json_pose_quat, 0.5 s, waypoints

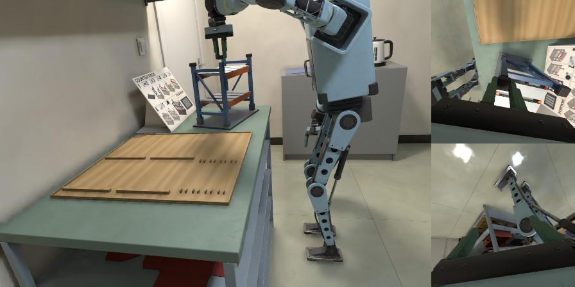R 28 -335 513, 17 52 -83, -77 60 22, 110. L 464 262 1176, 0 0 -100, 95 -30 0, 24. Base. Camera 196 1519 1271, 24 -90 -36, -97 -22 -10
{"right": {"position": [0.028, -0.335, 0.513], "rotation": [0.193, -0.391, 0.874, 0.213], "gripper": 0.110}, "left": {"position": [0.464, 0.262, 1.176], "rotation": [0.001, -0.807, -0.591, 0.000], "gripper": 0.024}, "base": [0.000, 0.000, 0.000]}

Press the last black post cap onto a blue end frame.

{"left": {"position": [0.466, 0.261, 1.162], "rotation": [0.003, -0.809, -0.588, -0.003], "gripper": 0.000}}
